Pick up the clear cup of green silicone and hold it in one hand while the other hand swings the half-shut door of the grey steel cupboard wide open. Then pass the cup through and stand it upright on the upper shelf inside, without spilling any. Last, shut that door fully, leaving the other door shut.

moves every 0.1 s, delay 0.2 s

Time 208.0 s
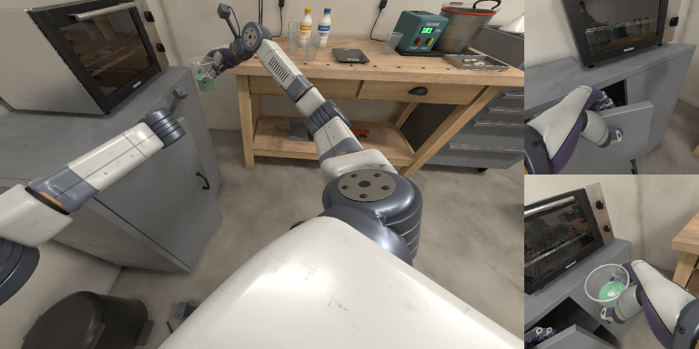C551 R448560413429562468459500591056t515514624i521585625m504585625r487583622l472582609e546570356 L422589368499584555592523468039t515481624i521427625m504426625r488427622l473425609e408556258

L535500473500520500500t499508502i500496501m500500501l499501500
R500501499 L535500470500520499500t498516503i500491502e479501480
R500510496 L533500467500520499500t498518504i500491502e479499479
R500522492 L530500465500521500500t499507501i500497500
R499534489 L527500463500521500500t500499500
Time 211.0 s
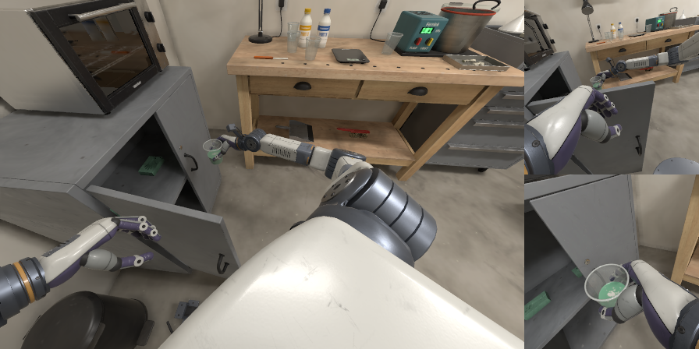C551 R447631389426562472465500594056t515514625i520585625m504585625r488582621l472582609e563596339 L443592277552584516493522403017t515470625i521439626m504437625r488436622l472435609e375541176

Lt500495500i500507500m500505500r500505500l500505500
Lt500494500i500506499m500505500r500505500l500505500
Lt499494500m500505500r500506500l500505500
R500502500t499514498i501492500r499499500e501501502 L500502499t499494500m500505500r500506500l500505500e500503499
R500509500e501507502 L500509499t500494498i500503499m500502499e500510499
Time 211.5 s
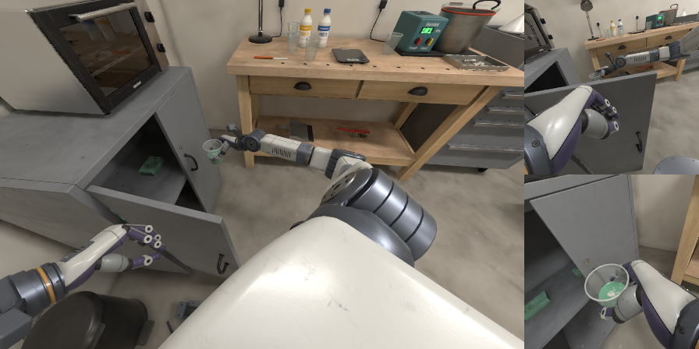C551 R447631389426562472465500594056t515514625i520585625m504585625r488582621l472581609e563596339 L443596277552584516493522403002t516463625i521448626m504444625r488443622l472442609e375543177

R500517500e500517501 L500518500t502480492i499510496m500505498e500518500
R500523500e500523500 L500523501t503476489i498514494m500506497e500523501
R500523500e500524500 L500523500t502486495i499509497m500503499e500524500
R500518500e500519500 L500518500t502497499i500504499m500499500e500519499
Rt502513499 L500510499t502500499i501503499
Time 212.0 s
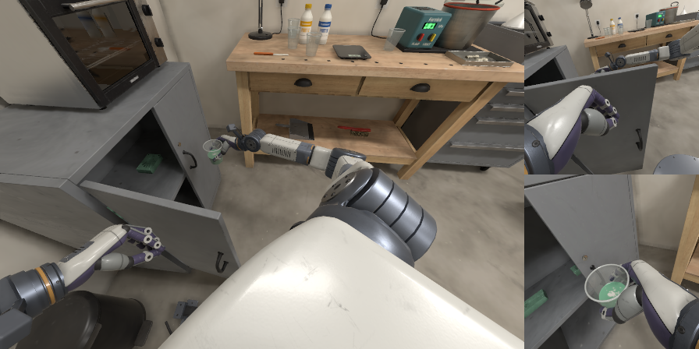C551 R446631389426562472465500594056t514514624i521584626m504585625r487583621l472581609e563596339 L443596277552584516493522403000t514456623i521449626m504449624r488449622l472447609e375543177

R500502500
Lt501498499i500502499
hold
hold
R491505491500499500500
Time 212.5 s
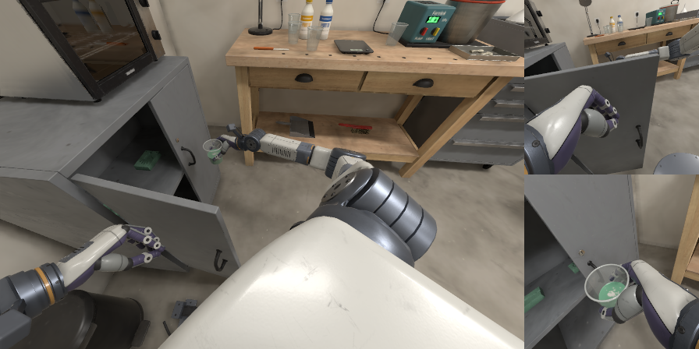C551 R446631390426562472465500594056t514514625i521584626m504585625r487583621l472582609e563596339 L443596277552584516493522403000t514458623i522449626m504448624r488449622l472447609e375543177

R481509481500497500500
R470515470500496500500
R464517466500495499500
R460520462500494499500
R458519462501494500500
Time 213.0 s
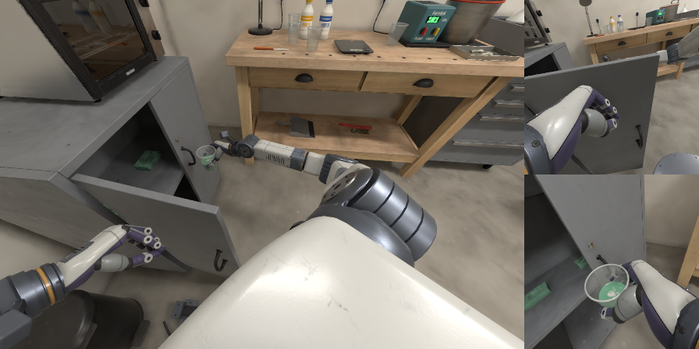C551 R438635381427562469461500592056t515514625i521584626m504585625r487583621l472582609e559600338 L443596277552584516493522403000t514458623i522449626m504448624r488449622l472447609e375543177

R455519463500494500500
R452517467500494500500
R449515472500494500500
R446513476500495500500
R444511482501496500500 Li499503499
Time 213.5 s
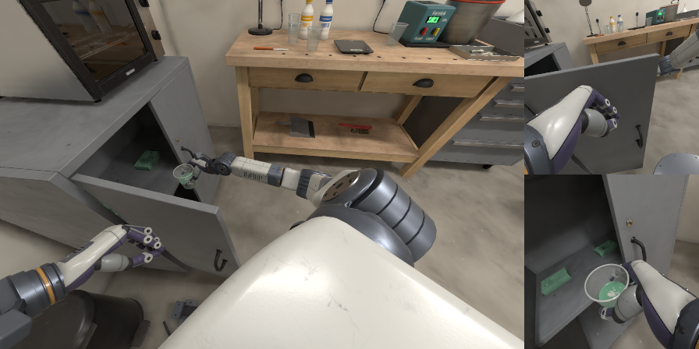C551 R416645363431562462452500588056t515514625i521584626m504585625r487583621l472582609e541611332 L443596277552584515493522403000t514458623i522449626m504448624r488449622l472447609e375543177

R442510486501496500500
R442508489500497500500
R443507492500497500500
R449508493500497500500
R458510496t502514498i499493500m500495499r501498500
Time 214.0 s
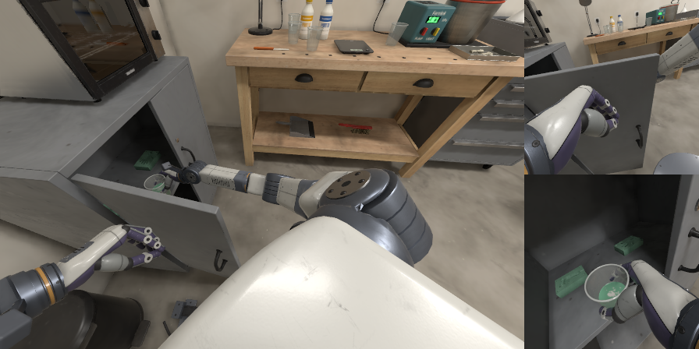C551 R387650354434562457445500584056t515514625i521584626m504585625r487583621l472582609e513612328 L443596277552584515493522403000t514458623i521449626m504448624r488449622l472447609e375543177

R475515498
R489518500
R498517502
R500513501t500510499i500494500m500496499r500499500
R500508501t500503500i500498500m500499500
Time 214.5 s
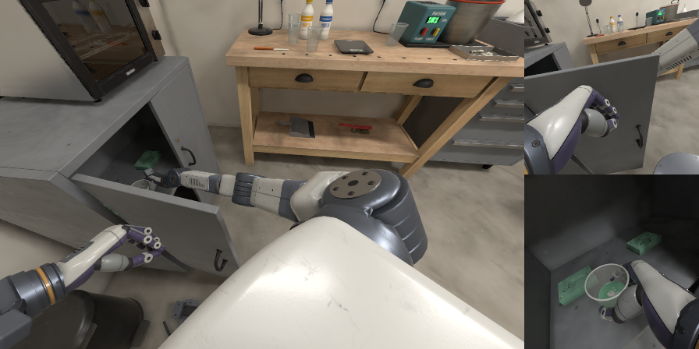C551 R373657353435562455443500582056t516514624i520585626m504585625r488582621l472582609e491604323 L443596277552584516493522403000t514458623i521449626m504448624r488449622l472447609e375543177

Rt500499500i500501500m500501500r500501500l500501500 Li500502499
Rt500497500i500504500m500503500r500504500l500504500
Rt500496500i500505500m500505500r500506500l500506500 L500500501
Rt499483500i500513500m500513500r500514500l500514497
Rt499485500i500508500m500509500r500511500
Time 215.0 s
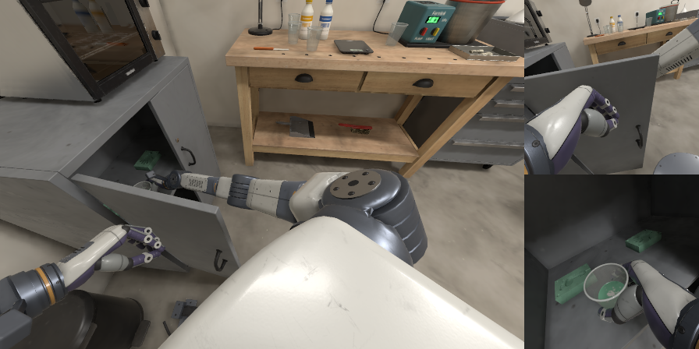C551 R373659353435562455443500582062t516511624i521588626m504587625r488585621l472585609e488604320 L443596277552584516493522403000t514458623i521449625m504448624r488449622l472447609e375543177

Rt500491500
Rl500502499
R500500500t500501500
hold
hold
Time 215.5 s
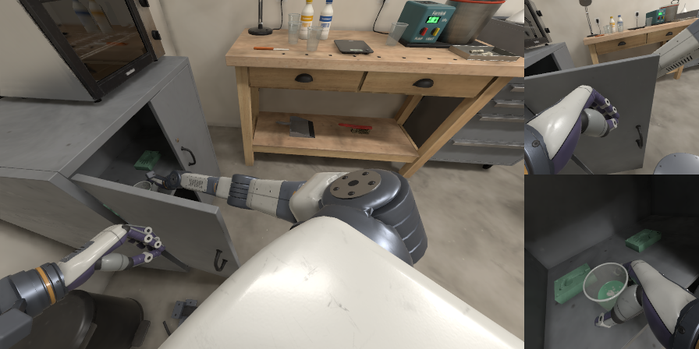C551 R373659353435562456443500582086t515496625i521596626m504597625r488597621l472597606e488604320 L443596277552584516493522403000t514458623i521449625m504448624r488449622l472447609e375543177

Rt500497500i500503500m500502500r500503500l500502499
hold
R506498503t500492498i500508498m500509500r500507500l500507497e509502508
R516495508r500506500e524505516
R526493512i500505499r500506500
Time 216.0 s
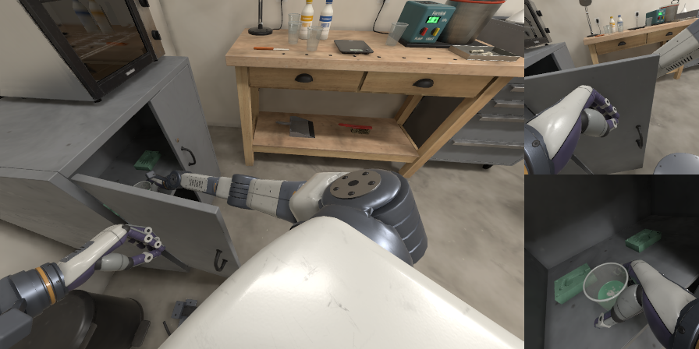C551 R373659353435562455443500582091t515494625i521600626m504599625r488600621l472599605e488604320 L443596277552584516493522403000t514458623i521449625m504448624r488449622l472447609e375543177

R533491513
R537489513t500499500 Li500503499
R540489513500500500500
R542489512500501500500
R547488511500502500500
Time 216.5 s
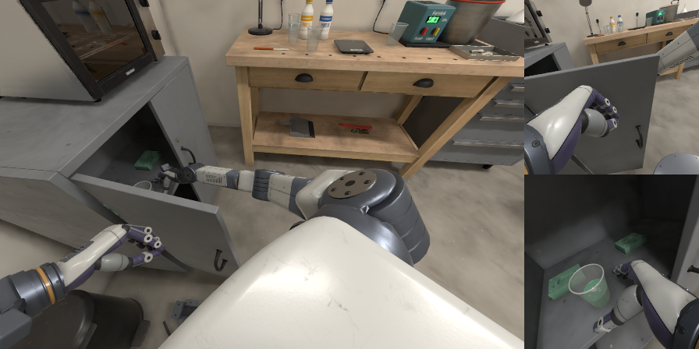C551 R387655359435562456444500583096t515488623i521606624m504607625r487607621l472603603e505607329 L443596277552584516493522403000t514458623i522449625m504448624r488449622l472447609e375543177

R551487511500502500500
R553486511500503500500
R552486514500503500500
R552486517500504500500
R549485522499504501500e546483510
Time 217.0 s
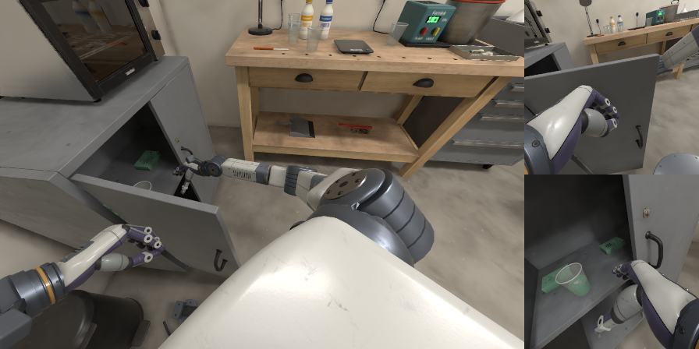C551 R412649365434563459448500585096t515488623i521606624m504607625r487607621l472603603e531609335 L443596277552584516493522403000t514458623i522449625m504448624r488449622l472447609e375543177

R548485526499504500500
R546484530500504500500
R543484532500505500500
R542484534500505500500 Lt501497499i499503499
R541484535500505500500
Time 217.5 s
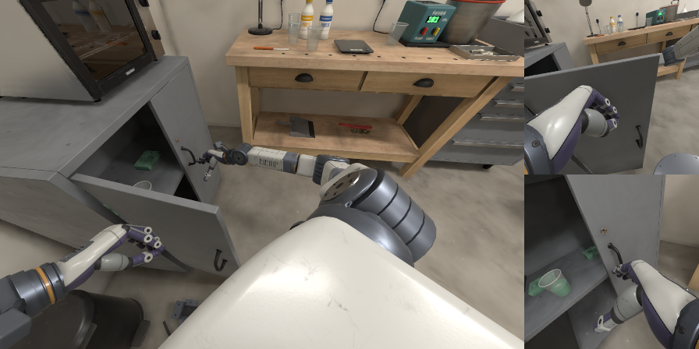C551 R436641378430563465454499589096t515488623i521606624m504607625r487607621l472603603e553601339 L443596277552584516493522403000t514458623i522449625m504448624r488449622l472447609e375543177

R540484536500505500500
R539486534500505500500 Lt501497500
R535486531500505500500
R529489526500504500500 Lt501497499
R520492518
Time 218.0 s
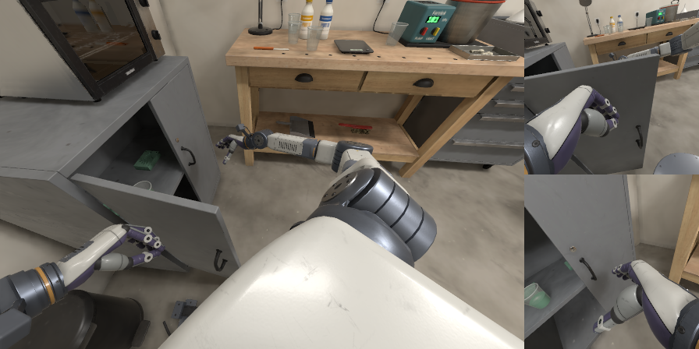C551 R456634395428562471462500593096t515488623i521606624m504607625r487607621l472603603e566590341 L443596277552584516493522403000t514458624i521449626m504448625r488449622l472447609e375543177

R509496509
hold
Li500503499
hold
L501500502
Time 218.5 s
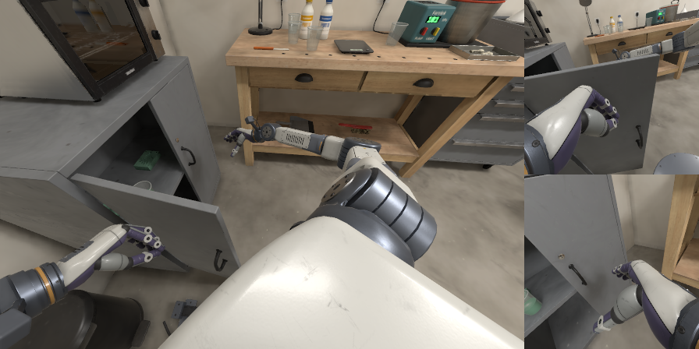C551 R462631402427562473465500594096t515488623i521606624m504607625r487607621l472603603e570587341 L443596277552584516493522403000t514458623i521449626m504448625r488449622l472447609e375543177

L504500512501498500500
L507500524501495500500
L510501536501491500500
L511500543502488500500
L511499543504485500500
L509499541504483501500
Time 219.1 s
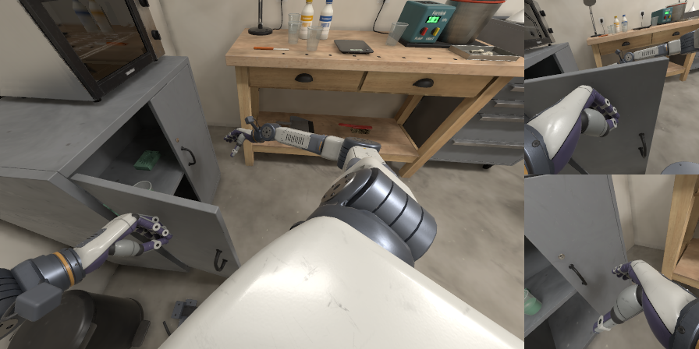C551 R462631402427562473465500594096t515488623i521606624m504607625r487607621l472603603e570587341 L445596285551584519499523403000t514458623i522449626m504448625r488449622l472447609e374547186

L506500538504481501500
L503500537504481501500
L501500536504481501500e513526539
L499500536504481502500
L497500536504481502500
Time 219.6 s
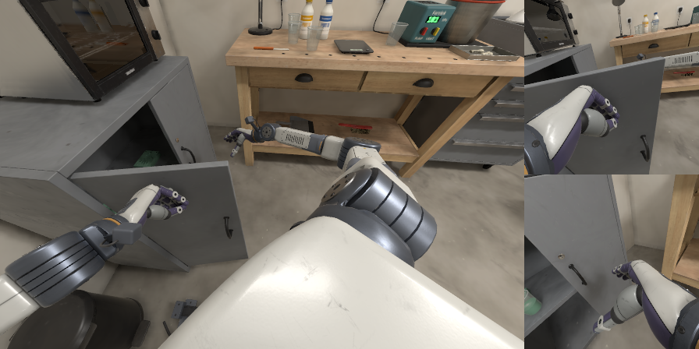C551 R462631402427563473465500594096t515488623i521606624m504607625r487607621l472603603e570587341 L449596306542583537526528408000t514458623i522449626m504448625r488449622l472447609e377566205

L494500536503482502500
L491500536503482503500
L489501535503482503500e520507535
L488501533503482503500e519504532
L487501530502483503500
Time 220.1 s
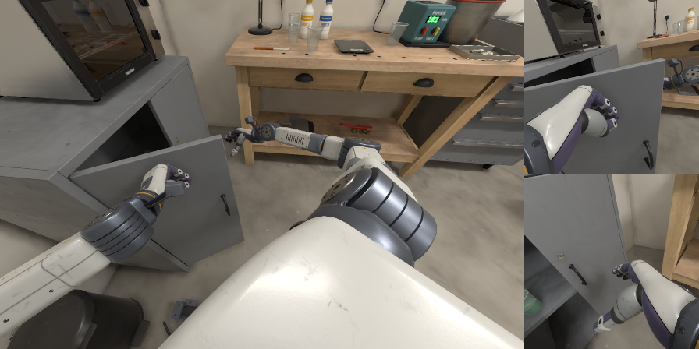C551 R462631402427563473465500594096t515488623i521606624m504607625r487607621l472603603e570587341 L446595325526581553552534422000t514458623i522449626m504448625r488449622l472447609e385575224

L486501527502485503500
L485500524502486503500
L485500522502487502500
L484500520502487502500e513498518
L483500520502487503500
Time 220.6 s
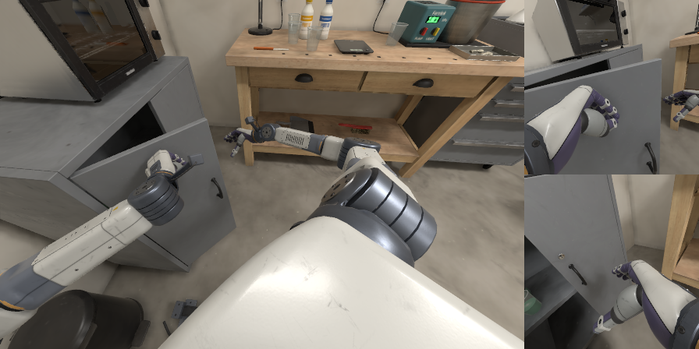C551 R462631402427562473465500594096t515488623i521606624m504607625r487607621l472603603e570587341 L438596341504579561571541442000t514458623i522449626m504448625r488449622l472447609e395578239

L482500519501487503500
L481500518501487502500
L480500518501487502500
L479500517501486503500e514497515
L479500515501487503500e513495515
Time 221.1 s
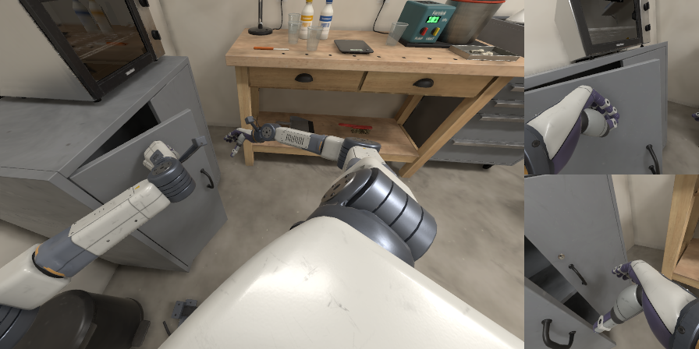C551 R462631402427562473465500594096t515488623i521606624m504607625r487607621l472603603e570587341 L429596350489578562579544458000t514458623i522449626m504448625r488449622l472447609e400577246

L478500514501487503500e513495514
L477500513501487503500e514496513
L478500511501488502500e513497512
L481500509501490502500e511497510
L484500507501491502500
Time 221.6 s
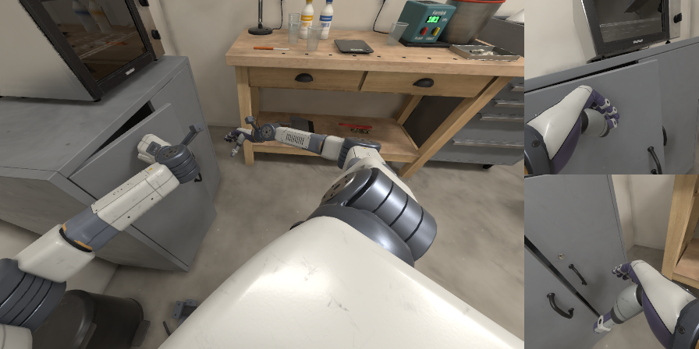C551 R462631402427563473465500594096t515488623i521606624m504607625r487607621l472603603e570587341 L418596357472576558585548477000t514458623i522449626m504448625r488449622l472447609e407575253

L485500505500492502500
L487500504500493502500
L489500504500494502500
L493500503
hold
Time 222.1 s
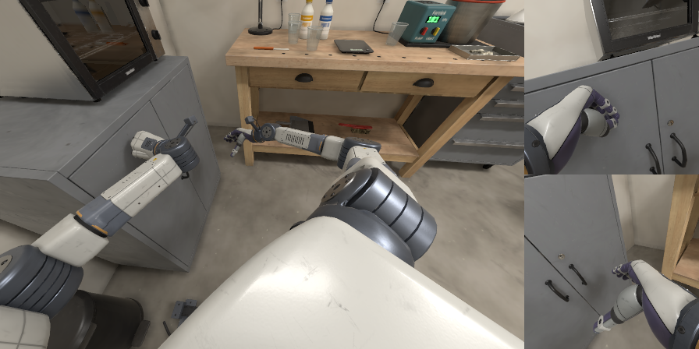C551 R462631402427562473465500594096t515488623i521606624m504607625r487607621l472603603e570587341 L409596360461575554585551491000t514458623i522449626m504448625r488449622l472447609e412574257

hold
hold
L512500495i499502499
L525500489t501503500i500497500m500496501r500495500l499496501
L538500484t501512501i501488501m500490501r500488500l499489501e506505502
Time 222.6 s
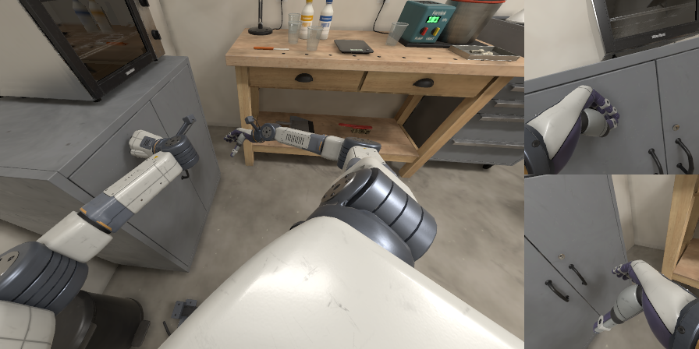C551 R462631402427562473465500594096t515488623i521606624m504607625r487607621l472603603e570587341 L407596361459574553585552494000t514458623i522449626m504448625r488449622l472447609e413574258

L542500482t501517501i500484501m500486500r500486500l500486500e509504504
L540500483t500514501i499486500m500487500r500491499e510504505
L533501485t500508500r500491500l501492499e509504504
L519501491l500494500
L508500497l500496500
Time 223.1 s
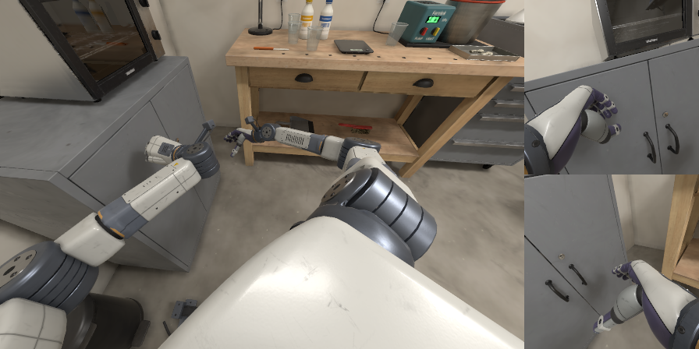C551 R462631402427562473465500594096t515488623i521606624m504607625r487607621l472603603e570587341 L424596354459574553585552494024t515473625i522434626m504434625r488436621l472434610e416576259

Lr500499500
hold
hold
hold
hold
